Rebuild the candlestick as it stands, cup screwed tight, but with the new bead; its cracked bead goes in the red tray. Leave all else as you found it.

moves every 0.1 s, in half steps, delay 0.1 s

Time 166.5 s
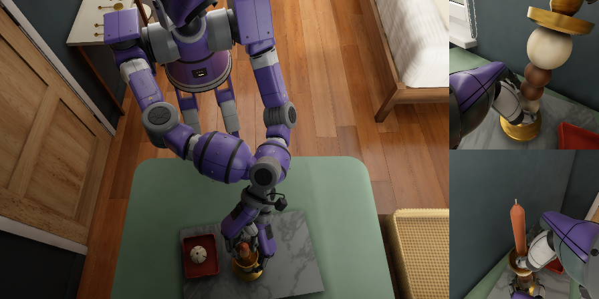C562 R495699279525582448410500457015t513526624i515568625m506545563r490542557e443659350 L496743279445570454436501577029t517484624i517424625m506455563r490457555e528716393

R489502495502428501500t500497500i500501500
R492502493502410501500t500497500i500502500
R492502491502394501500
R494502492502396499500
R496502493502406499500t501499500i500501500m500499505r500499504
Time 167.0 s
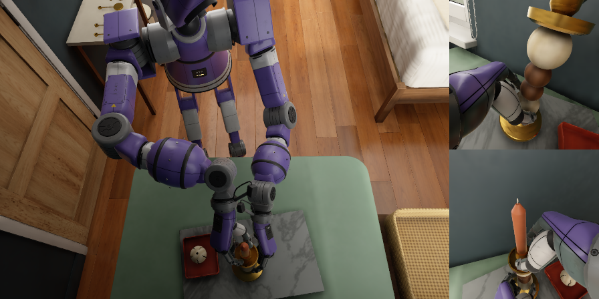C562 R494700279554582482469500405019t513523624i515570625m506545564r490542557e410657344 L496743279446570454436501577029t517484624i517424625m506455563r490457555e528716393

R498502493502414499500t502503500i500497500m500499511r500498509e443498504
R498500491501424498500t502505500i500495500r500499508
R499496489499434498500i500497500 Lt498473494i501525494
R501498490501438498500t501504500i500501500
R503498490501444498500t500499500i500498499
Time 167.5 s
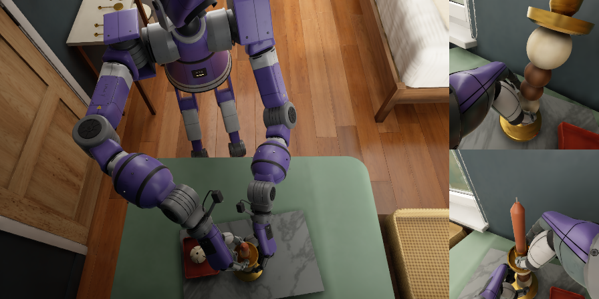C562 R494700278555582515525501403014t515527624i515569626m506543574r490540566e404660344 L496743279446570454436501577029t516484624i516424625m506455563r490457555e528717393

R502500494499466498500t501505499i501492498m500500499r500500499
R502500499498492499500t501510497i502487497m500500497r500500497
R499500502499524502500t501514496i502485496
R498502506500546500500m500500497r500500497
R498502508500556500500m500500497r500500497e477468501
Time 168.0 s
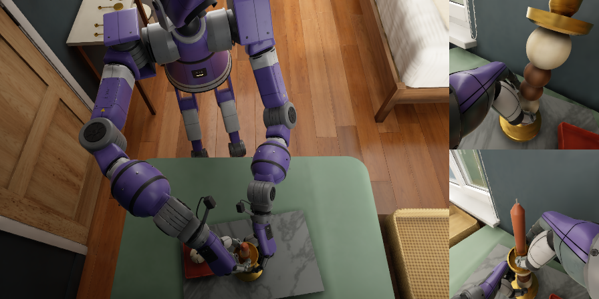C562 R494699278556582511519500402012t514528624i515566625m506544570r490540562e404659344 L496743279446570454436501577029t516484624i515424625m506455563r490457555e528717393

R500504508500562500500t502513497m500500497e496492501
R502502509502576501500m500500497r500501497e517504499
R504502507500588500500
R506502508498600499500m500500497r500501497
R508500507498612499500
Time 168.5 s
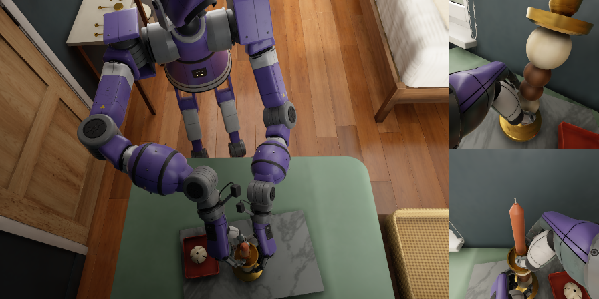C562 R494699279552582475456500410012t515528624i515566625m506544566r490542558e411658344 L496743279446570454436501577029t516484624i515424625m506455563r490457555e528716393

R508500507499606502500m500500497r500501498
R509500505499590502500
R508502502501578502500
R506502502501562502500t504514497m500501499r500501499
hold
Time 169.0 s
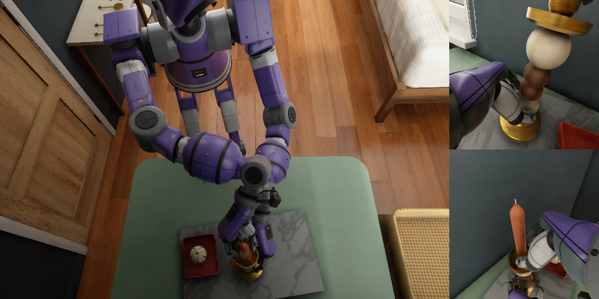C562 R495699279519582446406500467012t514527624i515566625m506544563r490543556e444659351 L496743279446570454436501577029t516484624i515424625m506455563r490457555e528716393

R500502500500510500500
R498502499500502500500
hold
hold
Rt502507498i501494498
R499502498502494501500t500499500i500499500
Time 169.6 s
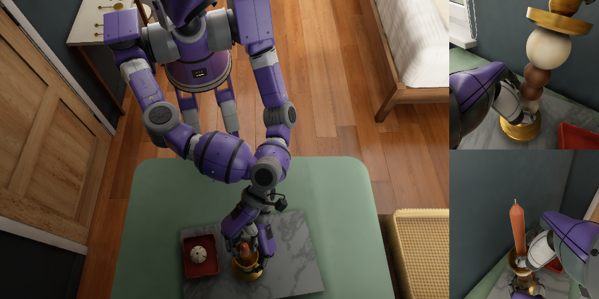C562 R495699280518582445405500468013t514527624i515566625m506545563r490543556e446659352 L496743279446570454436501577029t516484624i515424625m506455563r490457555e528716393

R497502495502468501500i500501500
R493502494502442501500t500499500i500501500 Lt498473494i503526494
R492502493502424501500t500498500i500501500
R492502493502406501500t500497500i500503500
R492502491502394501500i500502500
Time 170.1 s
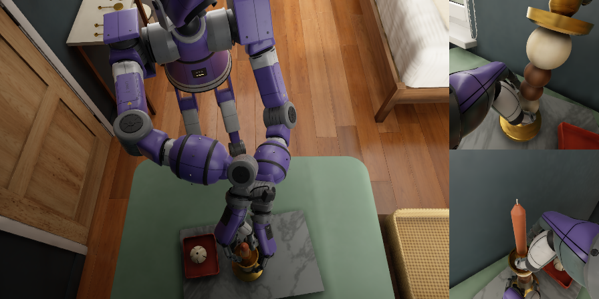C562 R495700279545582466440499420018t514524624i515569625m506545563r490543556e422657344 L496743279445570454436501577029t516484624i516424625m506455563r490457555e528716393

R492502491502396499500t500498500m500499503r500499503
R496502491502406499500t501499500i500501500m500499507r500497506
R498502491501414498500t501505500i500497500m500499511r500497510e449498504
R499500489501426498500i500496500e476496503
R499496489499434498500t500505500
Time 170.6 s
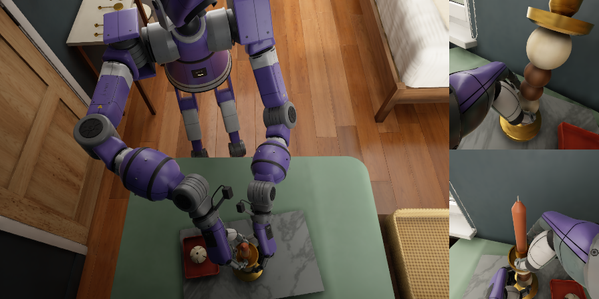C562 R494700279556583504506501400015t515526624i515569625m507543573r490540565e403657344 L496743279446570454436501577029t516484624i516424625m506455563r490457555e528716393

R501498490501438498500t500504500i500501500
R502498492499450498500t500502499i500497499
R504500495499472498500t501507498i502491498m500500498r500500498
R501502498500500500500t501513497i502486497m500500497r500500497
R499500502500530500500t501514496i502486497m500500497r500500497
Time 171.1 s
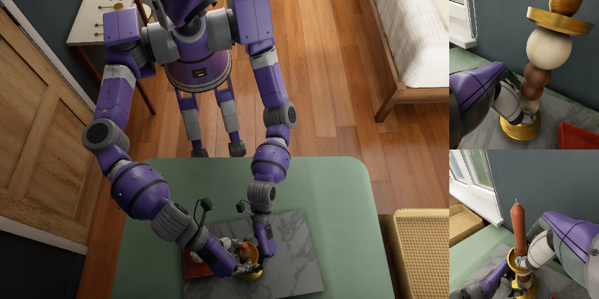C562 R494699278553582520535501406012t515528624i515566625m507543572r490540564e407662344 L496743279446570454436501577029t516484624i516424625m506455563r490457555e528716393

R498502506500550500500t501515496m500500497r500500497
R500504508500556500500m500500497r500500497e481474501
R502504507502564501500m500500497r500500497e500502500
R502504507502578501500t503513497i502486496m500500497r500501497
R504502507500592500500
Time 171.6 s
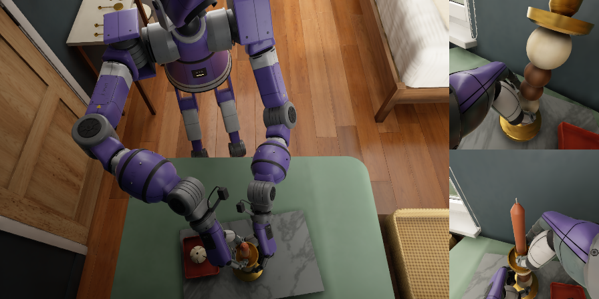C562 R494700279556582493486501401011t514529624i515567625m507543568r490540559e404658344 L496743279446570454436501577029t516484624i516424625m506455563r490457555e528716393

R506502508498604499500m500500497r500501497
R508502507500612500500
R509502505499602502500m500500497r500501498
R510502503499586502500
R508502502499578502500t503513497i501489497m500501499r500501499
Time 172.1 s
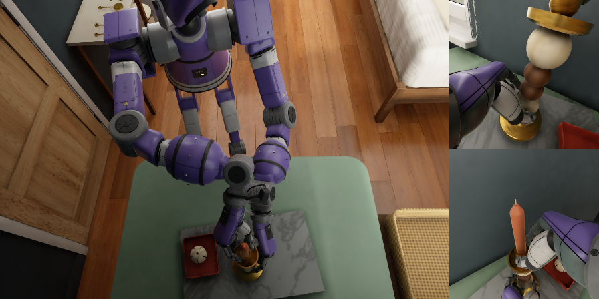C562 R495699279531581451416500446012t514528624i515566625m507543564r490542556e433658347 L496743279446570454436501577029t516483624i516424625m506455563r490457555e528716393

R504502501502554501500t502506499i501495499
Rt501500500i501500500m500500501r500499501
R497502497502484501500t500499500i500501500r500499501
R493502494501450502500t500498500i500501500
R490502493502430501500t500498500i500501500
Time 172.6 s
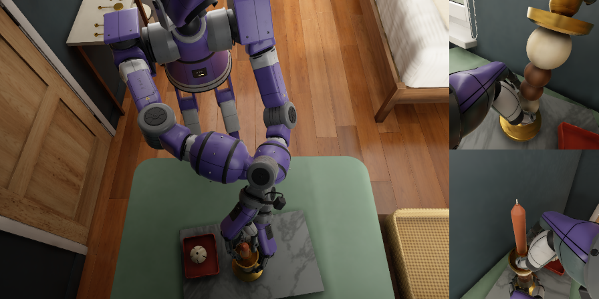C562 R495699279527582449412500453015t513526625i515568625m507544564r490542557e437658348 L496743279445570454436501577029t516483624i516424625m506455563r490457555e528716393

R492504493502412501500t500497500i500502500
R492504493502396501500
R492504491502394501500t501498500m500500503r500499502
R494502492502402499500i500501500m500500506r500499505
R498502493502412499500t502504500i500498500m499500509r500499509
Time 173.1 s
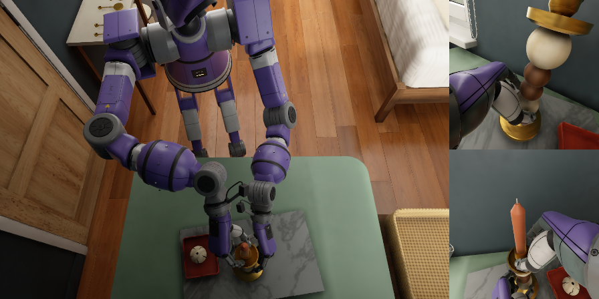C562 R494700279555583490482500402019t514522625i515570625m507543569r490540560e407657344 L496743279446570454436501577029t516483624i516424625m506455563r490457555e528716393

R498500491501422498500t501506500i500495500e468498503
R499498489501432498500t501506500
R501496488501438498500t500505500i500500499
R503500490501444498500t500501500i500497500
R502500494499464498500t500506498i501492498m500500499r500500499
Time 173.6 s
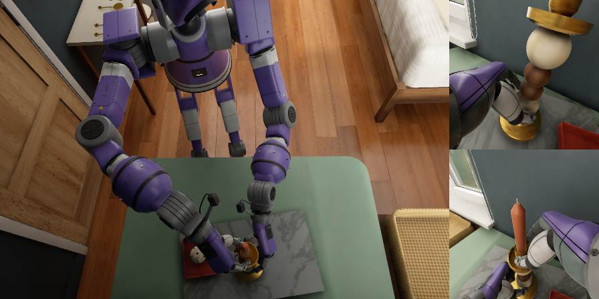C562 R494700278553582520533501406014t515527625i515569625m506544574r490540566e406661344 L496743279446570454436501577029t516483624i516424625m506455563r490457555e528716393

R499500498499490498500t500512496i501487497m500500497r500500497
R499500502500522500500t501516496i502485496
R499502504500546500500m500500497r500500497
R498502506500556500500m500500497r500500497e477468501
R498504506500560500500m500500497e492494500
